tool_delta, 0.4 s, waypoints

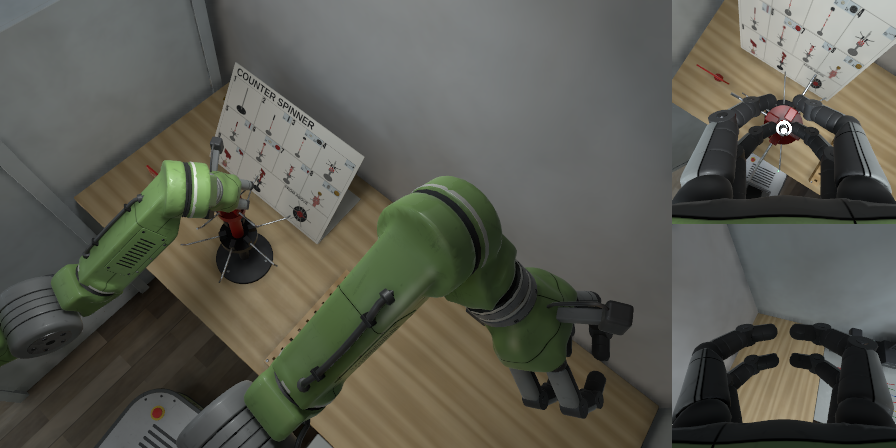R 295 453 59, 76 57 -32, -38 0 -92, 11, tips 19 -14 130, 18 14 130, -18 14 131, -18 -14 131. L -149 780 433, 8 87 49, 99 0 -16, 17, tips 18 17 147, 18 -16 147, -18 -15 146, -18 16 147. Base. Camera 1938, 7 90 43, 100 -8 0

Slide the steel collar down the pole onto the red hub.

R500500500500500500501t500500500i500500500m500500500r500500500 L500500501500500500514t500507500i500493500m500493499r500506499 B500500500
